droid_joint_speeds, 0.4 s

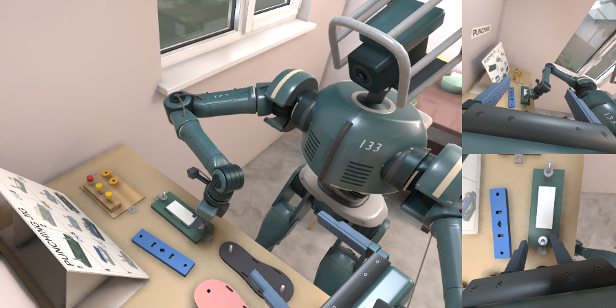R joints 76 43 -89 123 -114 105 143, 385 -199 78, 14 -30 -94, -91 -42 0, 46. L joints 72 31 -25 77 -54 89 -28, 497 123 444, -13 -98 -18, -96 8 27, 110. Torso joints 366. Base. Camera 722 197 782, -56 -51 -66, -73 68 9

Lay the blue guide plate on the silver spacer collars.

[0.25, -0.22, -0.06, -0.80, 0.17, -0.15, -0.34, 0.45, -0.01, 0.00, 0.00, 0.01, 0.00, 0.00, 0.00, 0.00, 0.002, 0.000, 0.000, 0.000]
